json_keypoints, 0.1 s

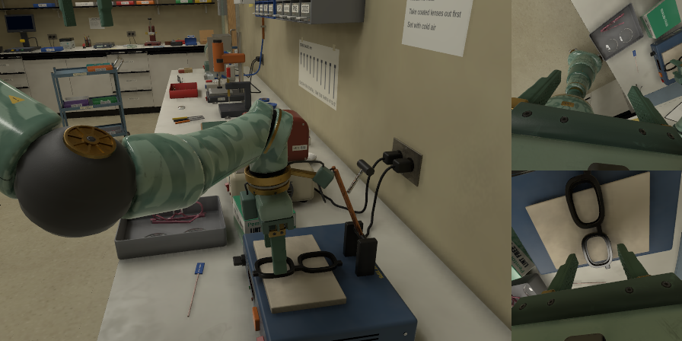R 403 -501 1036, 5 -5 -100, -71 -71 0, 65. L 403 -82 1395, 0 0 -100, 0 -100 0, 110. Camera -45 -800 1412, 74 55 -39, 59 -81 -3
{"right": {"points": [397.4, -494.7, 1156.2, 433.0, -470.5, 1036.4, 372.8, -530.7, 1036.6]}, "left": {"points": [403.5, -81.7, 1515.0, 403.5, -146.8, 1395.0, 403.2, -16.8, 1395.0]}}

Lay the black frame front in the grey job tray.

{"right": {"points": [396.4, -494.8, 1142.6, 431.0, -471.8, 1022.7, 372.7, -530.2, 1023.0]}, "left": {"points": [403.8, -81.8, 1514.9, 403.8, -146.8, 1395.0, 403.4, -16.8, 1394.9]}}
